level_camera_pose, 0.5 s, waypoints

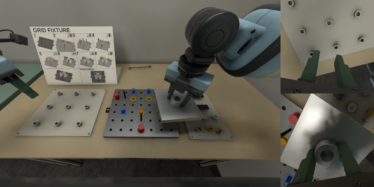R 132 264 209, 1 100 -1, 76 -1 -65, 42. L -366 226 210, 0 100 0, 86 0 -50, 29. Base. Head 0 48. Camera 385, 0 74 67, 100 0 0
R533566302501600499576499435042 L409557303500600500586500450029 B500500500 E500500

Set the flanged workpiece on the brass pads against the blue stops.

R502567314500600500571500429028 L409557302501600500586499450029 E499500
